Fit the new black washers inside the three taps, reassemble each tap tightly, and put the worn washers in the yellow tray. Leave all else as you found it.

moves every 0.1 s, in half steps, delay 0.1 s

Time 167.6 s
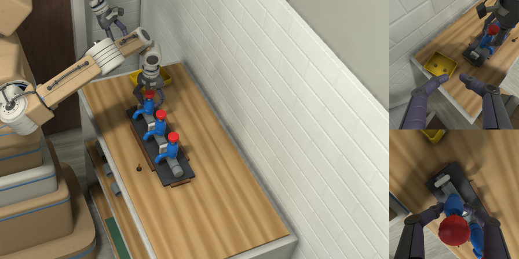C548 R486849597500600500597500474032t500476646i500524646e453760552 L459822645554582479465500406019t500518646i500482646e379754693

R500496496500606500500
R500496496500614498500
R500496496500614498500
R500496496500614500500
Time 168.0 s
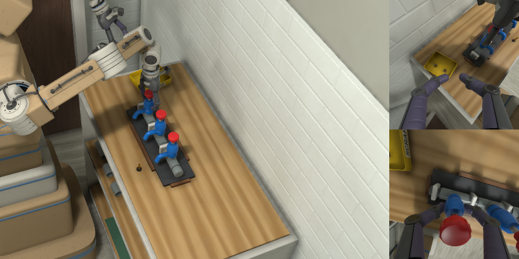C548 R486849597500600500552500415031t500476645i500524646e454764552 L459822645554582479465500406019t500518646i500482646e379754693

R500496496500614500500
R500496496500616500500e500516508
R498496498500614498500e498506506
R498496498500612498500e498506506
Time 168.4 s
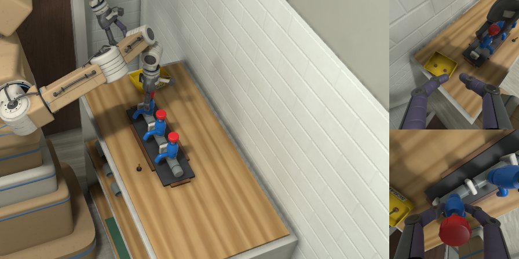C548 R486849597500600500472500404031t500477645i500524646e455767553 L459822645554582479465500406019t500518646i500482646e379754693

R498496498500612500500e496500506
R498496498500616500500
R498496498500614498500e498506506
R498496498500612498500e498502504
